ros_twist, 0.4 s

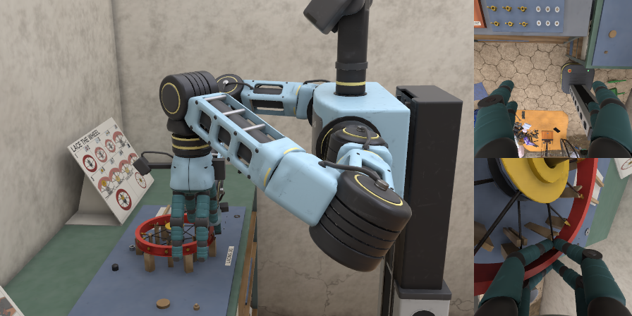R 392 -221 85, 5 -67 -74, 15 -72 67, 0, tips 18 -7 130, 19 8 131, -19 4 130, -19 -6 130. L 331 341 334, 0 0 -100, 0 -100 0, 112, tips 19 66 131, 19 -66 131, -19 -66 131, -19 66 131. Base. Camera 201 1058 683, 8 -95 -30, -100 -8 -2

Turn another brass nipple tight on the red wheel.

right_twist: {linear: {x: 0.004, y: -0.012, z: 0.006}, angular: {x: 0.83, y: 0.54, z: 0.30}}
right_gripper: {position: 0.000}
right_thumb: {thumb_x: 0.000, thumb_y: 0.000, thumb_z: -0.001}
right_index: {index_x: 0.000, index_y: 0.001, index_z: -0.002}
right_middle: {middle_x: 0.000, middle_y: 0.000, middle_z: 0.000}
right_ring: {ring_x: 0.000, ring_y: 0.000, ring_z: -0.002}
left_twist: {linear: {x: 0.000, y: -0.001, z: 0.000}, angular: {x: 0.00, y: 0.00, z: 0.00}}
left_gripper: {position: 0.112}
left_thumb: {thumb_x: 0.000, thumb_y: 0.000, thumb_z: 0.000}
left_index: {index_x: 0.000, index_y: 0.000, index_z: 0.000}
left_middle: {middle_x: 0.000, middle_y: 0.000, middle_z: 0.000}
left_ring: {ring_x: 0.000, ring_y: 0.000, ring_z: 0.000}
cmd_vel: {linear: {x: 0.000, y: 0.000}, angular: {z: 0.000}}
